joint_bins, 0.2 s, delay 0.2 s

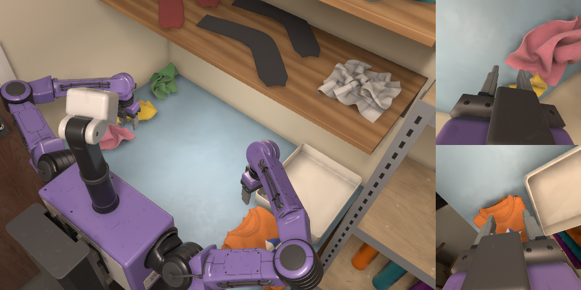R joints 146 57 47 120 -32 -100 11, 420 -239 173, 0 0 -100, 94 -34 0, 60. L joints 149 73 28 116 -49 -96 -103, 435 363 87, 0 0 -100, -26 97 0, 42. Torso joints 641. Base. Camera -197 -507 1189, 53 37 -76, 61 -79 4

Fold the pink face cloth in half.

128 128 128 128 128 128 128 163 121 130 128 127 120 135 104 113 128 128 128 128
